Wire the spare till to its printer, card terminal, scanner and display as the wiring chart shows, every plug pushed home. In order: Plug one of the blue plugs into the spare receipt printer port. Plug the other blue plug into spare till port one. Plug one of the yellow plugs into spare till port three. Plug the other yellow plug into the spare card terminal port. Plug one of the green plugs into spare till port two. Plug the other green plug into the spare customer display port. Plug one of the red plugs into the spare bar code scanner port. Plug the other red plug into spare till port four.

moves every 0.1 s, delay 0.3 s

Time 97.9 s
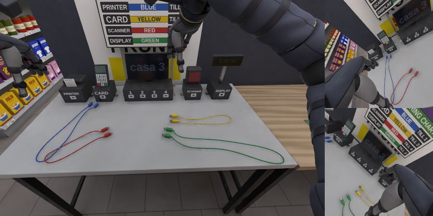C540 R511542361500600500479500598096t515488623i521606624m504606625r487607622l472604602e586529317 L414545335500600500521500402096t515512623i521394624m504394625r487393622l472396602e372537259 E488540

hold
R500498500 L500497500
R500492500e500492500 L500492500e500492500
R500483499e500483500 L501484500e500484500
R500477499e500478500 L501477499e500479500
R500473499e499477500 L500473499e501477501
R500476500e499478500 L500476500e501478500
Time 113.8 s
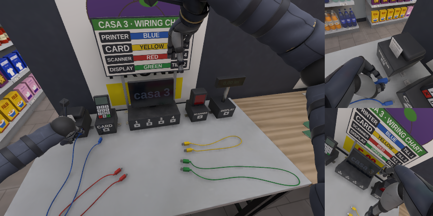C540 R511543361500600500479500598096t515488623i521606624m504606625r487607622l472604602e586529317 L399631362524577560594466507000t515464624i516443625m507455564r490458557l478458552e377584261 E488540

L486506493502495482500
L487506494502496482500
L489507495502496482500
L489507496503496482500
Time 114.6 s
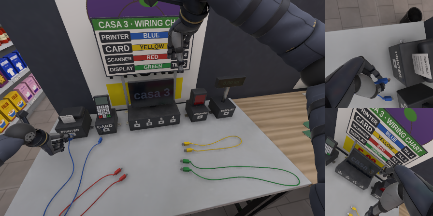C540 R511543361500600500479500598096t515488623i521606624m504606625r487607622l472604602e586529317 L388635357551552569559421515000t515464624i516443625m507455563r490458557l478458552e371585247 E488540

L493509501503497482500e502506499
L494510501502498482500e505509501
L494510502502498482500
L495511502503498482500t501492498
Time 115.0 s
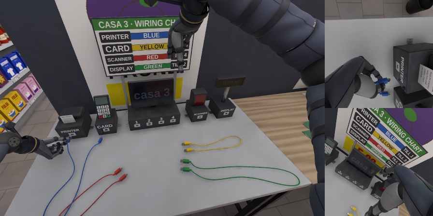C540 R511543361500600500479500598096t515488623i521606624m504606625r487607622l472604602e586529317 L385638356560533573534407514000t515464624i516443625m507455563r490458557l478458552e371588245 E488540

L496509503503498484500t502490497i502510497
L498508504502498487500t502488496i502511496r500499499
L498510506501499493500t501493498i501507497
L497511508
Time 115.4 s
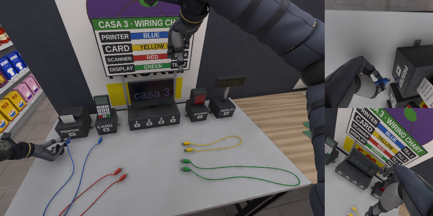C540 R511543361500600500479500598096t515488623i521606624m504606625r487607622l472604602e586529317 L382642357564513576507401511000t515464624i516442626m507455563r490458557l478458552e376595248 E488540

L498507506
hold
hold
hold
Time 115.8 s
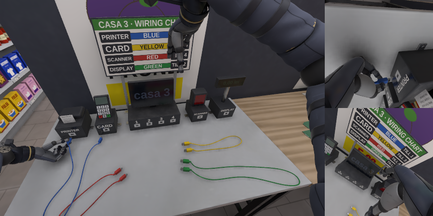C540 R511543361500600500479500598096t515488623i521606624m504606625r487607622l472604602e586529317 L381646360564506577497400509000t515464624i516442625m507455563r490457556l478458551e380597253 E488540

L498500505499499499500
L497501510499499498500
L498500510
L499500507499499499500
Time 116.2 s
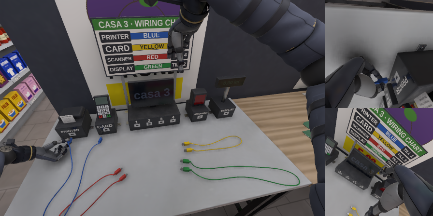C540 R511543361500600500479500598096t515488623i521606624m504606625r487607622l472604602e586529317 L381646361563506577497401510000t515464624i516442625m507455563r490457556l478458551e380597254 E488540

L499500504
L500500501
hold
hold
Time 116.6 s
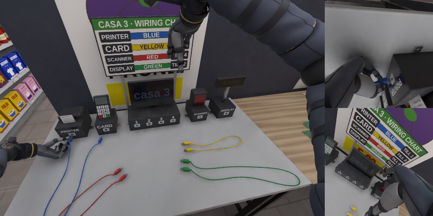C540 R511543361500600500479500598096t515488623i521606624m504606625r487607622l472604602e586529317 L380646364563506578495401511000t515464624i516442625m507455563r490457556l478458551e383596259 E488540

hold
L499500501
L499500503
L500500504
L499500504
